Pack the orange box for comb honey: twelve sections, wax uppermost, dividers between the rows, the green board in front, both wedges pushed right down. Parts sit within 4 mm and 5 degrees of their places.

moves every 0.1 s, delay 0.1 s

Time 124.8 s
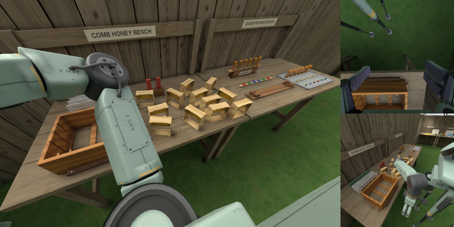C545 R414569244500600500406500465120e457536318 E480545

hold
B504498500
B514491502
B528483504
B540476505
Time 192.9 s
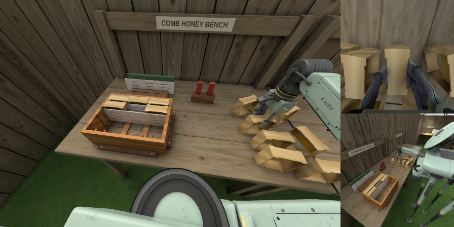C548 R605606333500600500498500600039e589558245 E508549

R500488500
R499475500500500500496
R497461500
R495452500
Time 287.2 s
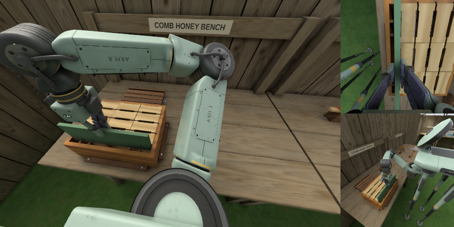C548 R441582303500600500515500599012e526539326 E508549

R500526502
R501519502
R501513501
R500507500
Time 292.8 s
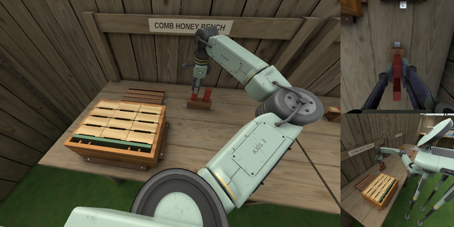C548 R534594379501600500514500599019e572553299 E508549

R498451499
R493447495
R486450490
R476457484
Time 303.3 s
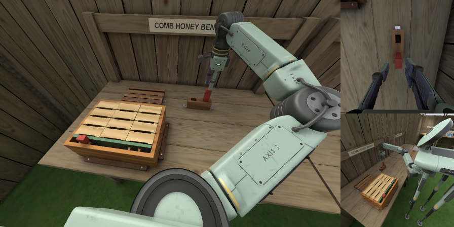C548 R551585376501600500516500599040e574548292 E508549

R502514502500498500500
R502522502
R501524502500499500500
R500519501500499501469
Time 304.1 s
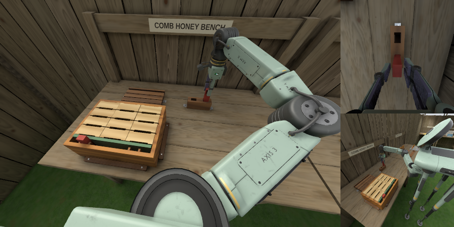C548 R552596377500600499513501599030e577554292 E508549

hold
hold
R500488500
R500474499
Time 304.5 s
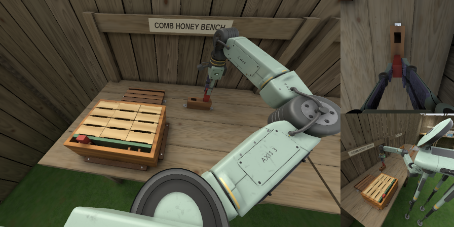C548 R552596377500600499513501599019e577554292 E508549

R499459499
R498450499
R494446495
R487448488
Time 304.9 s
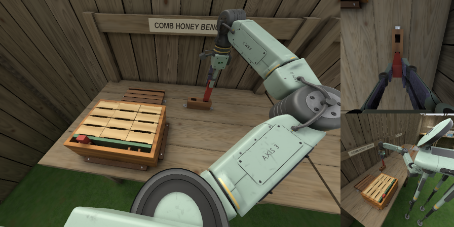C548 R552581376500600500513500599019e573546293 E508549

R479457480
R471464473
R466476468500500500500
R462484464
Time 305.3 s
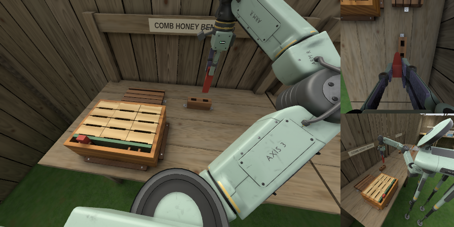C548 R543561369500600500513500599019e570536290 E508549

R461492462
R459496462
R460499463
R459500462
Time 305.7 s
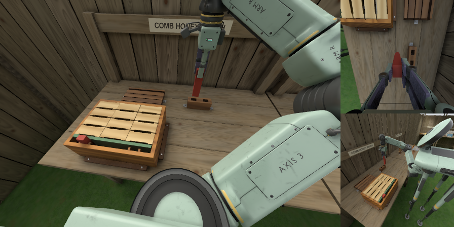C548 R526556353501600501513499599019e571532283 E508549

R459500462500501501500
R459501461
R459501461e497498504
R459501462e495499509
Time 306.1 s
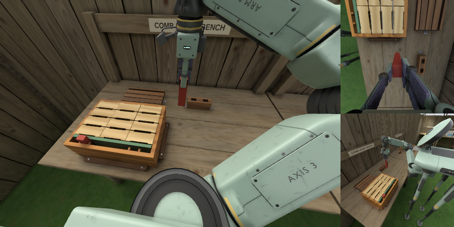C548 R509556336500600501514499599019e570528279 E508549

R459501462e493499513
R460500462e490498516
R459500463e487498521
R458501462e483498525
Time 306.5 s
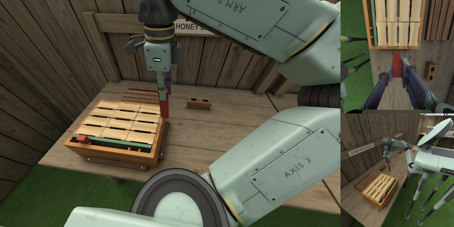C548 R491556320501600501514499599019e568527283 E508549

R460502463e479498528
R461502464e475498530
R466504469e474501532
R473506475e476504531
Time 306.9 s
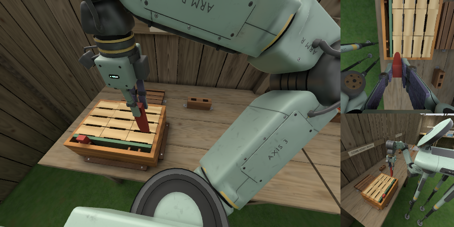C548 R474556304501600501514499599019e559525295 E508549

R482509484e484504521
R491511492e493504510
R497511497e498507507
R499508499e498508508
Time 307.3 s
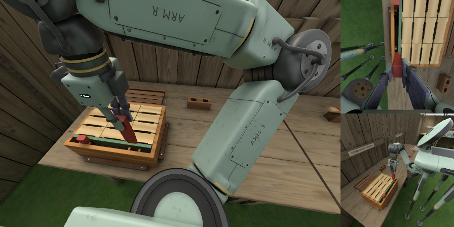C548 R466560296500600501514499599019e552526303 E508549

R499504500500500500500e498505506
Re499502503
hold
hold
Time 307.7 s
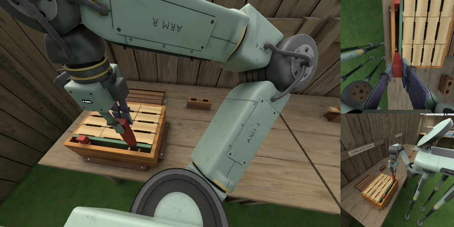C548 R465562296500600501514499599019e551529306 E508549

R500509500
R499518500
R500519500
R500515500
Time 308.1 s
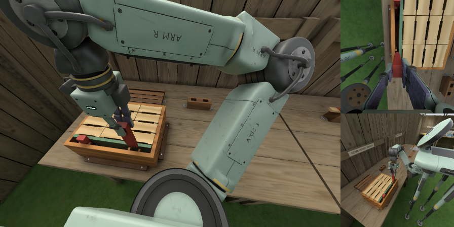C548 R465567296500600501514499599019e552530306 E508549

R500510500
R500506500
R500503500
hold
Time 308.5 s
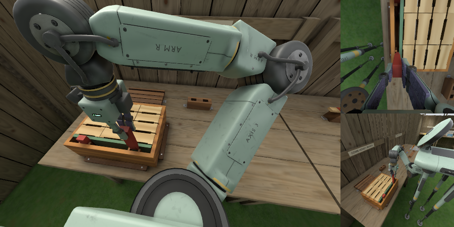C548 R465571296500600501514499599019e552531307 E508549

hold
R500509500
R500519500
R500529500
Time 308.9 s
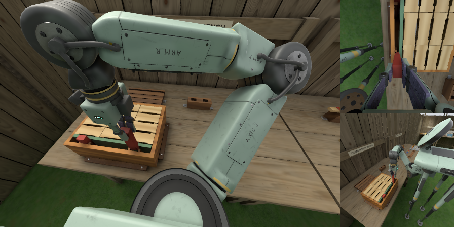C548 R465574296500600501514499599019e553532307 E508549

R500535500
R501537500e501526516
R501534500500500501500e499530518
R500526500e500520511
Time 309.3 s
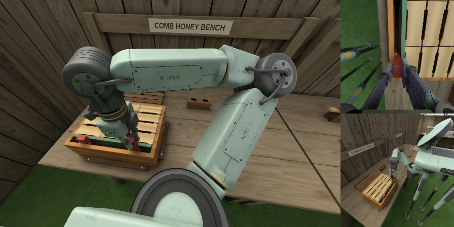C548 R465589296500600501514499599019e554538311 E508549

R500518500
R500510500
R500505500
hold
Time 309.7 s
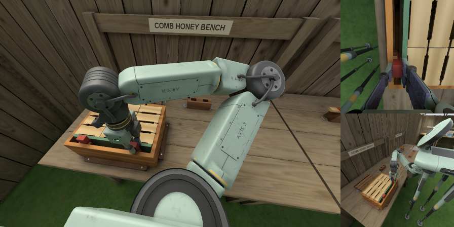C548 R465596296499600501514500599019e554544314 E508549

hold
R500500500
hold
R500500500500500500510
hold
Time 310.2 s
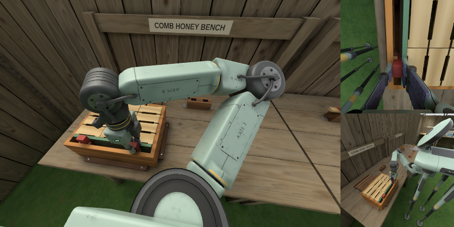C548 R465596296499600501514500599019e554544314 E508549

hold
hold
hold
R500493500
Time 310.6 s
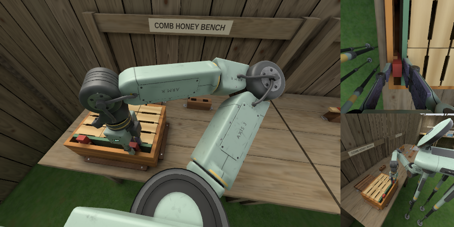C548 R465596296499600501514499599029e554544314 E508549

R500483500
R499469501
R498458503
R490456509
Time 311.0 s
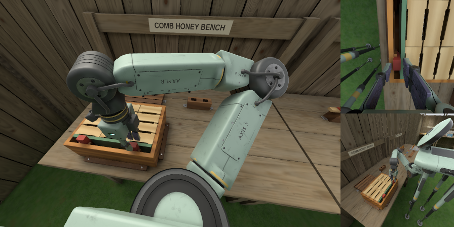C548 R465586296499600501514499599029e553542313 E508549

R479462518499500499540
R470471526499500499540
R464480532500500500540
R463485534501500500540e460498521
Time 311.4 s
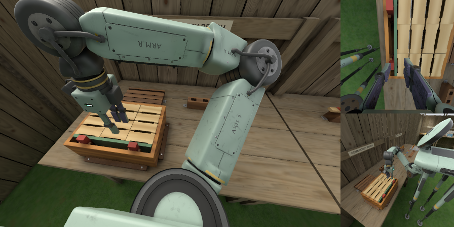C548 R455571305500600499514501599036e544533314 E508549

R462487534501500500540e457506524
R463488533e460503518
R466489530e465496509
R470490526
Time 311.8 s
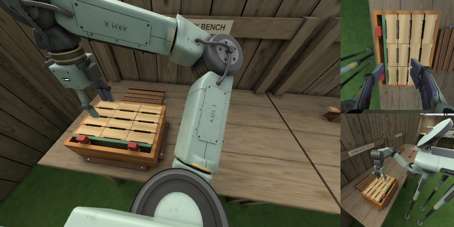C548 R440565319500600499514501599070e527533322 E508549

R476492522
R483495516
R489497510
R494498505
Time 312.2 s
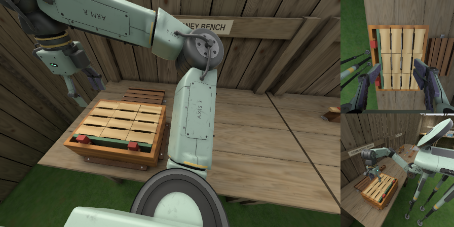C548 R431562327500600500514500599079e516531324 E508549

hold
R500500500500500500500
hold
hold
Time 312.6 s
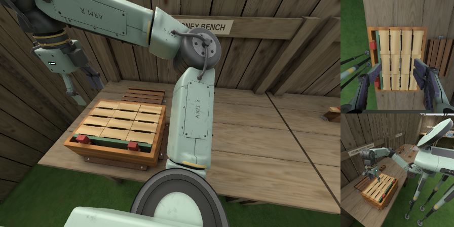C548 R429561328500600500514500599079e514531325 E508549

hold
hold
hold
hold
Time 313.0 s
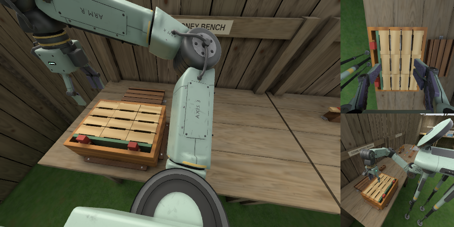C548 R429561328500600500514500599079e514531325 E508549

done
